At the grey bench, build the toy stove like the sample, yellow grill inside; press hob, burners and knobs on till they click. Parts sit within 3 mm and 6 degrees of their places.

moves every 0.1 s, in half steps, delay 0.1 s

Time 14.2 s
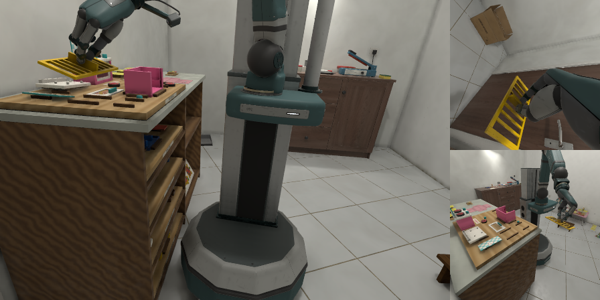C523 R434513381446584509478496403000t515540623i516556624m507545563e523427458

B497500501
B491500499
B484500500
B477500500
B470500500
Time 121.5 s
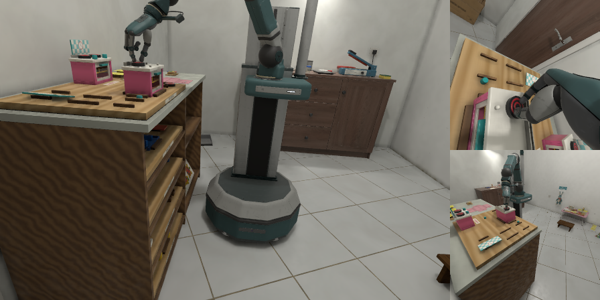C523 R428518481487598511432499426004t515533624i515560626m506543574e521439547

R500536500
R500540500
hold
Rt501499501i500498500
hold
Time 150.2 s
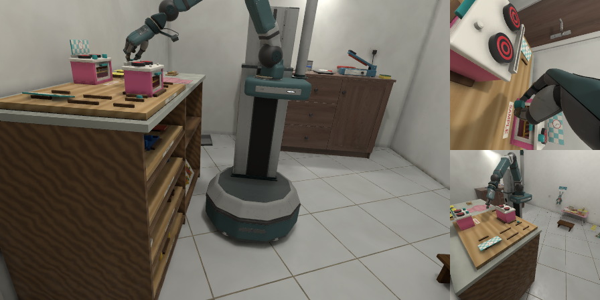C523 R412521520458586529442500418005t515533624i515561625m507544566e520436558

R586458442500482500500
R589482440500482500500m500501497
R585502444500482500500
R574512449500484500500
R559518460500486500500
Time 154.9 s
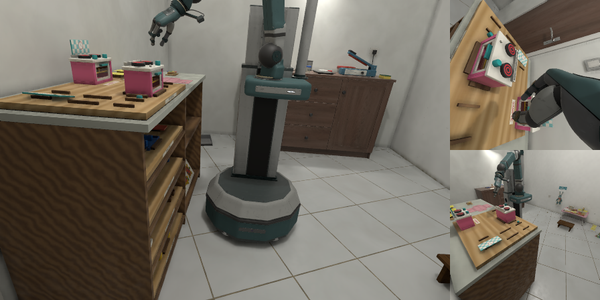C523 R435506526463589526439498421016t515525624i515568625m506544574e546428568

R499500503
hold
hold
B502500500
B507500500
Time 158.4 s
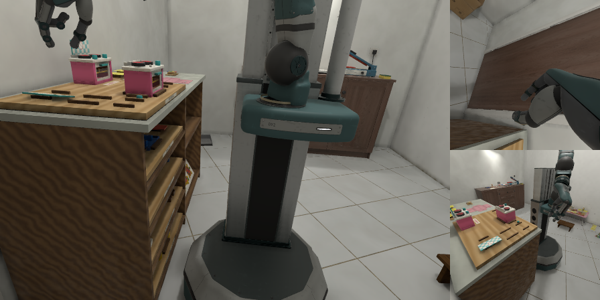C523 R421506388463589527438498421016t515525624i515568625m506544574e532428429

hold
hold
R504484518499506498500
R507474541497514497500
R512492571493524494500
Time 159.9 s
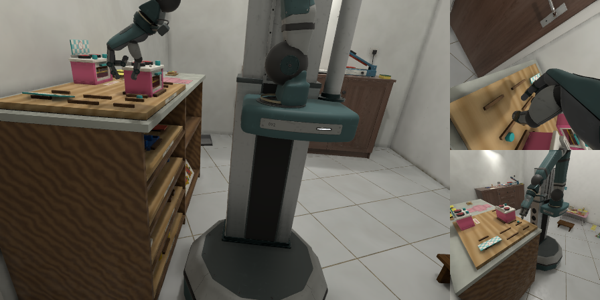C523 R431529442495597522402499481016t515525624i515568625m506544574e535427433

R515546577495528498500
R510540561495522498500
R507534545497516499500
R504520524
R502506510
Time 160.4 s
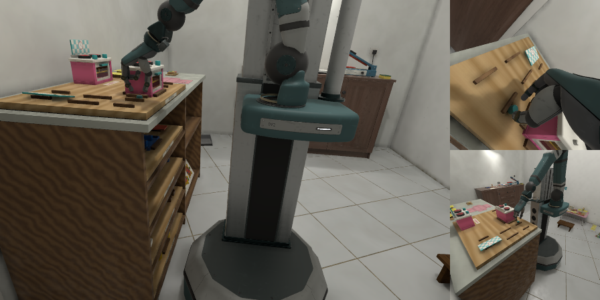C523 R434540457500599517400500502016t515525624i515568625m506544574e527428436

hold
R501500502
hold
hold
R500512500
R500524500
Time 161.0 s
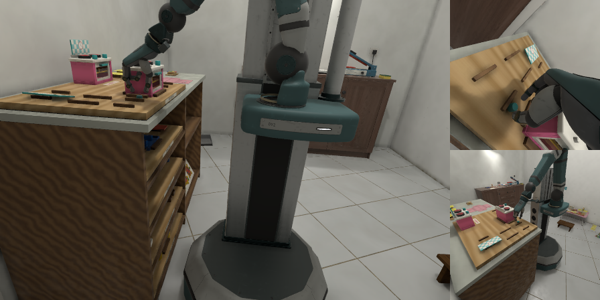C523 R434540458500598518400500502016t515525624i515568625m506544574e527429436

R500528500
R498522501
R500512500
R500504500
hold
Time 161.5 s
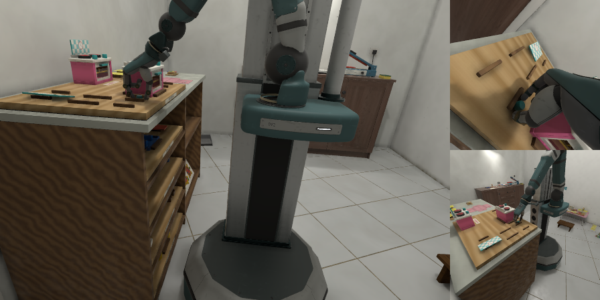C523 R434545458500598518400500502016t515525624i515568625m506544574e523430437

hold
Rt501504500i500496500
hold
Rt500504500i500496500
Rt500504500i500495500
hold
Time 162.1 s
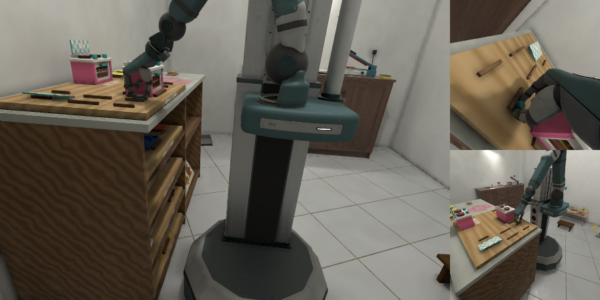C523 R434545458500598518400500502010t515530624i516564625m506544574e522430437

Rt500503500i500495500
Rt500502499i500497499
Rt500508498i501491497m500500498
Rt501514496i502486495m500500497
Rt501515495m500500497
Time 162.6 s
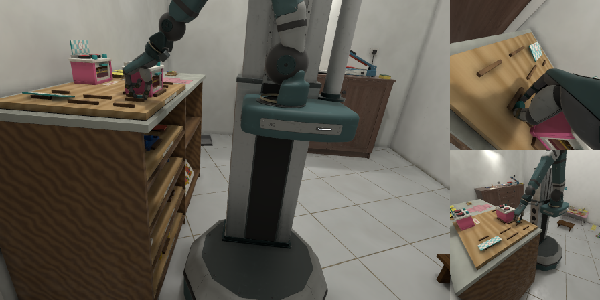C523 R434545458500598518400500502006t515531624i516560625m506544573e523430437

R500490496t502516495i503486495m500500497
R501470488500498500500m500500497
R508452468500492500500i502485495m500500497
R513444441500486500500m500500497
R519444419499482498500
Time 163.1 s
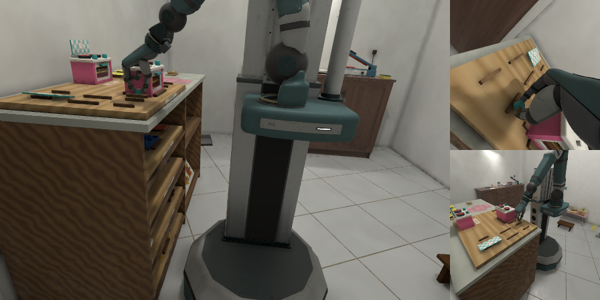C523 R435538453499598518400500498005t515532624i516560625m507544568e528428436

R521450405497478499500m500500497
R521454396498474501500
R521454394498472501500m500500497
R522454394497472499500
R522454392497472499500
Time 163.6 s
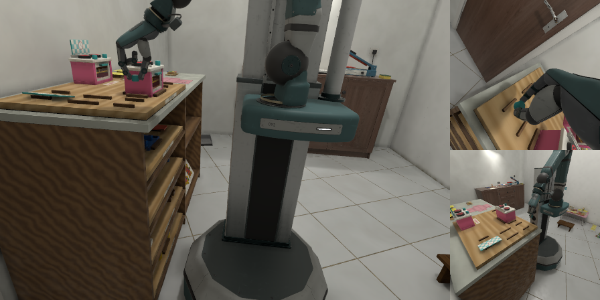C523 R441525429495598517403499476005t515532624i516560625m507544564e545427432

R522456394497472499500
R520458399497474499500
R518464413497478499500
R514474433498482501500
R509486457
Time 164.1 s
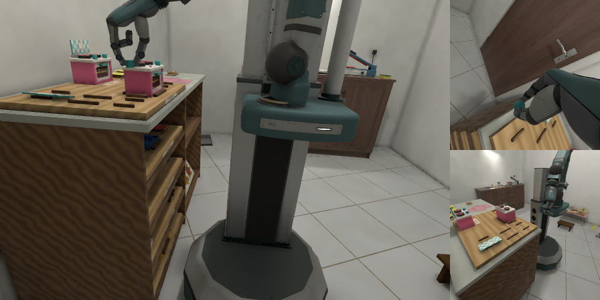C523 R446514406492599514411499455005t515532624i516560625m507544563e553428435

R505494478499496498500
hold
hold
hold
B498500500
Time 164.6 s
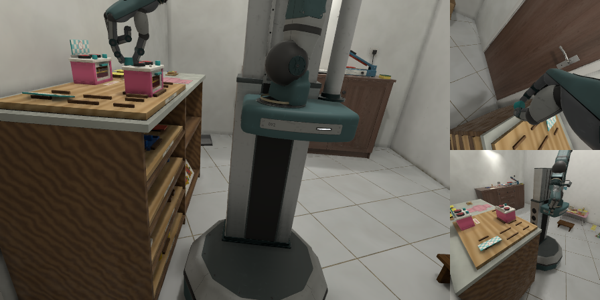C523 R447513402492599514412500452005t515532624i516560625m507544563e553428436

B492500500
B482500500
B473500500
B464500499
B456500499
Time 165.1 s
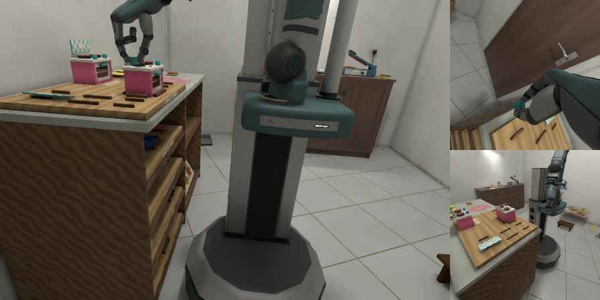C523 R448513410492599514412500452005t515532624i516560625m507544563e554428442

B449500499
B443500499
B438500499
B434500499
B432500499
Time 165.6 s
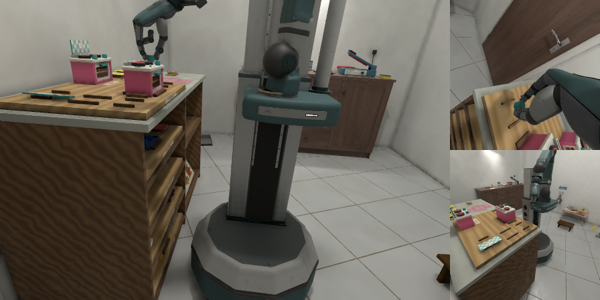C523 R451513440492599514412500452005t515532624i516560625m507544563e557428470

B430500499
B429500499
B431500499
B434500499
R499500498 B438500499
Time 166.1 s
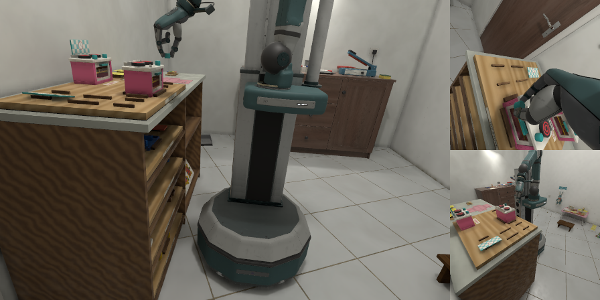C523 R454513478492599514412500452005t515532624i516560625m507544563e560428508

B443500499
B448500500
B455500500
B463500500
B472500499
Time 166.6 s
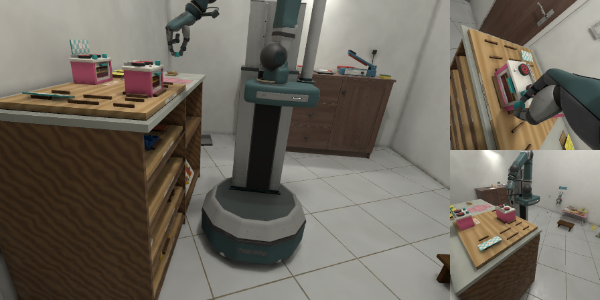C523 R457513506492599514412500452005t515532624i516560625m507544563e563428537

B481500500
B491500500
hold
hold
hold
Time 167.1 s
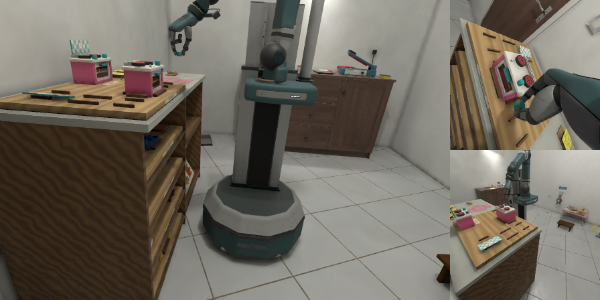C523 R458513513492599514412500453005t515532624i516560625m507544563e564428546

hold
hold
R498500496
R490496483500498500500
R476494463498494501500
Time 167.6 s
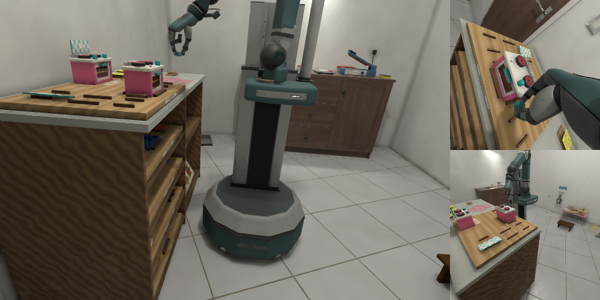C523 R458513512492599514412500452005t515532624i516560625m507544563e564428546

R461496439497492499500
R453500421496490500500
R449504413496490500500
R450506415496492500500
R455512422496492500500
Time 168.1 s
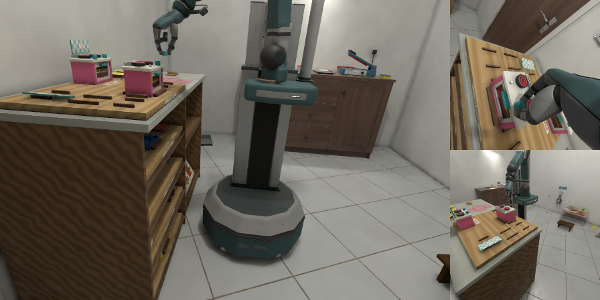C523 R446512494492599510416499445005t515532624i516560625m507544563e550427541

R463516433496494502500
R476522452496496502500
R486524469
R493516485
R499506494
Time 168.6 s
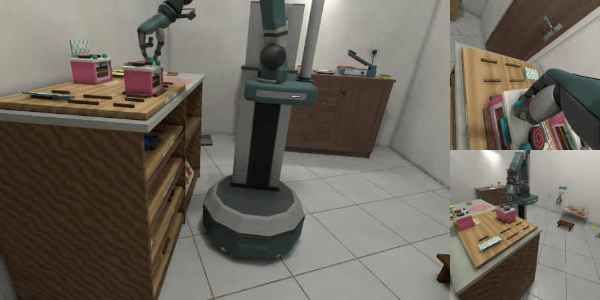C523 R439518481492599508418498442005t515532624i516560625m507544563e536429534

hold
hold
R500504500499502498500t503517494i503484494m500501499
R498510501497504497500t503519494i503482493
R498512501
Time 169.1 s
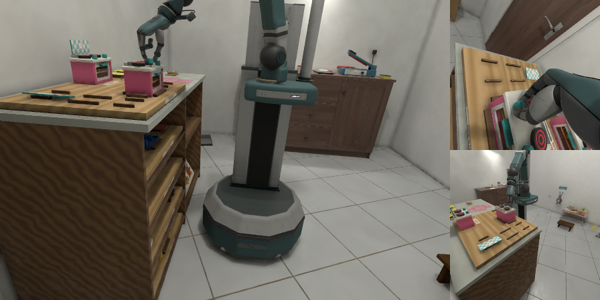C523 R439518480493599507418498443005t516532624i516560625m507545563e536430533

R501512502499502498500
R501512502
R500514500
R500514500
R500514500
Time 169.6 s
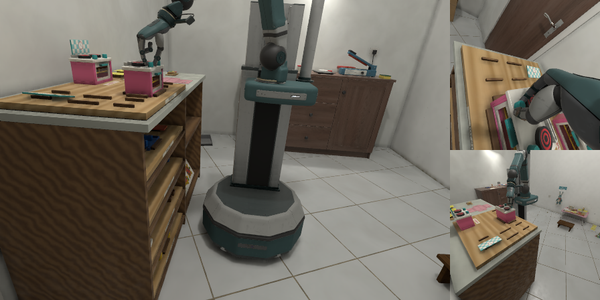C523 R439521481493600506417498444005t516532624i516560625m507545562e534430533

R500514500
hold
hold
R500504500t501509497i502491497
R500496500t500499500i500499500
Rt500498500i500502500
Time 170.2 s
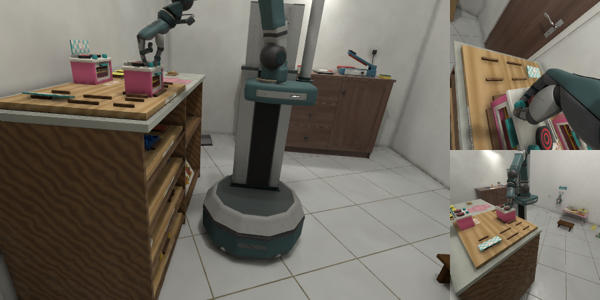C523 R439521481493600506417498444006t516532624i516561625m507545562e534430533

R500496500t500496500i500504500
R500484500
R500468500
R500464500i500502500m500499505
R500468500t500499500m500498507
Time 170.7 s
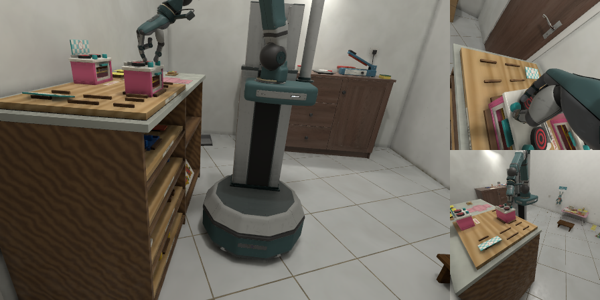C523 R439517481493600506417498444012t515528624i516565625m507545563e535430533

R500482500m500498507
Rm499500505
R500500500m499500505
Rm500500502
Ri499501500m500500501
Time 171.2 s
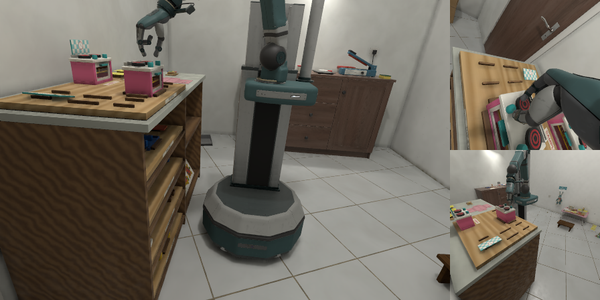C523 R439514481494600506417498444013t515527624i516567625m506543573e537429534

Rt500492502i499510500m500501505
Rt498472502i500532498m498512525
Rt498454494i502548490m497546541
Rt500453485i503545484m498577529
Rt499464482i506532484m500573507
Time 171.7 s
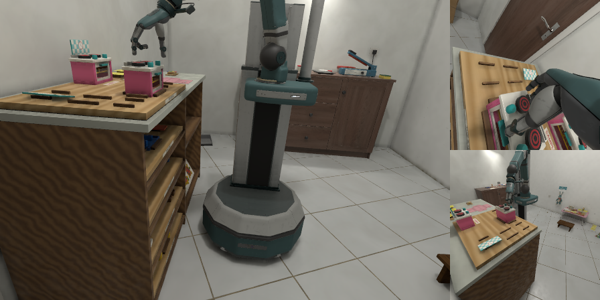C523 R439514481494600506417498444083t514491624i516607620m503571611e537429534

Rt500481487
Rt501492493
Rt502497496
R497496499t501503502i500493505m500495504
R483482492497504499500t500509507m500495504
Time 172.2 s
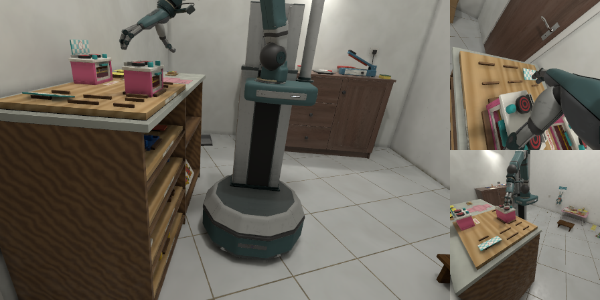C523 R439514481494600506417498444096t515464607i521630608m504630609e537429534

R465468485493510499500t500510508i500494505m500495504
R435466473488518497500t500503503i500496504m500496504
R407474461480524496500t500500501i500496503m500496504
R389486454479528497500t500500499m500496503
R386494453476530496500t500502501
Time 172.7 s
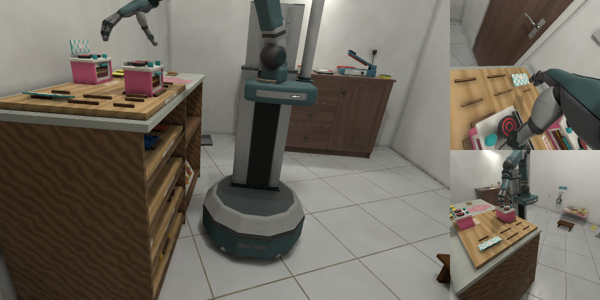C523 R422507473497600496410496458096t515472614i521620615m504622616e528432530

R388500452476530496500t500499499i500498501m500499500
R388508452477528497500t500503501i500495502m500498500
R394522456477526497500t500501501i500501500m500501500
R402536459477526497500t500503502i500497501m500498501
R413550463479522498500t500499500i500502499m500501500
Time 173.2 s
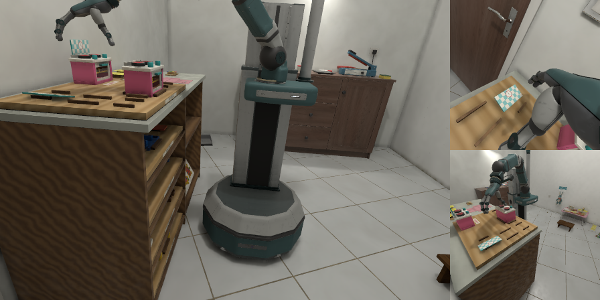C523 R394509460499597477402495483096t515474615i521618616m504620617e504447519

R421564468482518499500
R435574473485516500500t500499499m500501500
R445580477487514500500
R451584480488512499500
R457584482489510501500
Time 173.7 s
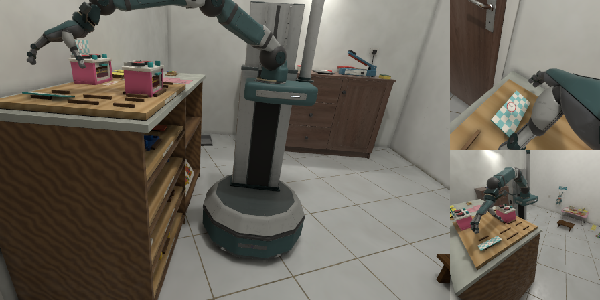C523 R375527452496593464400496500096t515474615i521619616m504620617e487469512

R465570485492508502500
R473550490494506501500
R487528495
hold
hold
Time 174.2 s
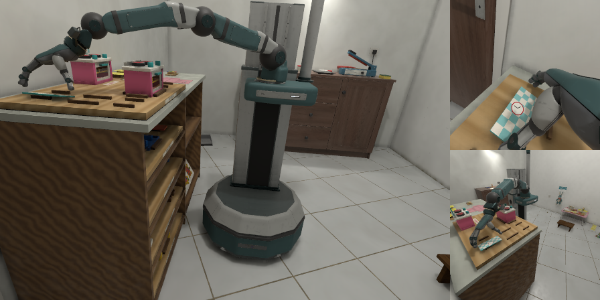C523 R368541448495591459400496505096t515474615i521619616m504620617e480486509

hold
R499512503
R499522503
R501526502
R500522500
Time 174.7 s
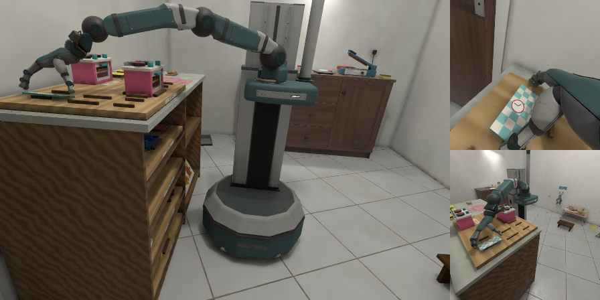C523 R368544449494591459400496505096t515474615i521619616m504620617e480486509

R500512500
hold
hold
hold
Rt500502502i500496503m500495504
Rt500505503
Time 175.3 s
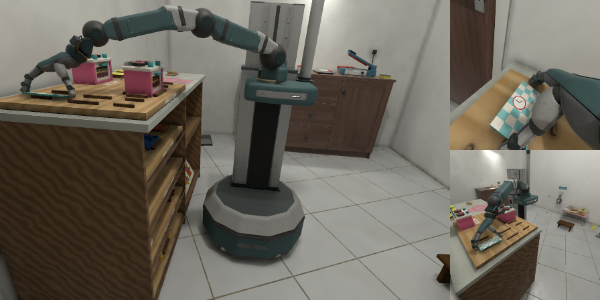C523 R368546449494591459400496505096t515474615i521619616m504620617e480487509

Ri500496503m500494504
Ri500495503m500494503
Rt500502501i500495503m500496502
Rt500502501
Rt499500500i500499500
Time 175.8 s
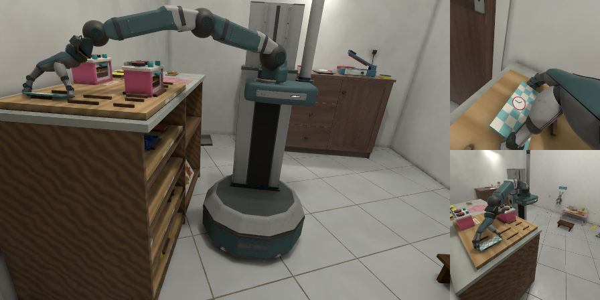C523 R368546449494591459400496505096t515479618i521612621m504612622e480487509

Rt500501500m500498500
R502498499t500502501i500498501m500497501
R505478502507494501500t501503501
R510452507514486502500
R519432513528472507500t500503501i500497501m500496501
R529422520538460511500
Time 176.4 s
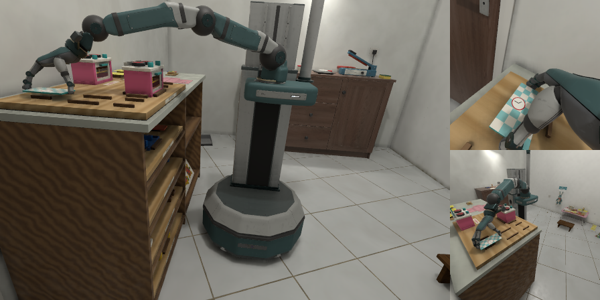C523 R369542450495593463400495500096t516481619i521611621m504612623e480485509

R534422522544452510500
R535426524544450510500
R532432523544450510500
R532436523542450509500
R528450518532460507500
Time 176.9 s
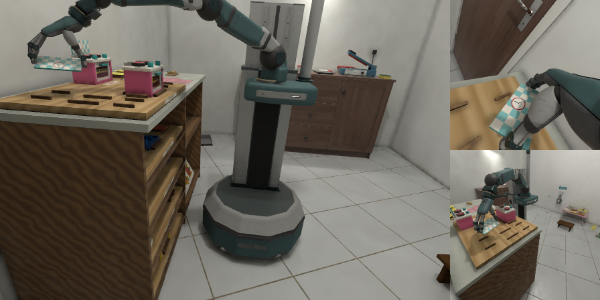C523 R377522457493600499411493456096t516481619i521609622m504612623e486472511

R519464513522472505500
R510482507512484503500
hold
hold
hold
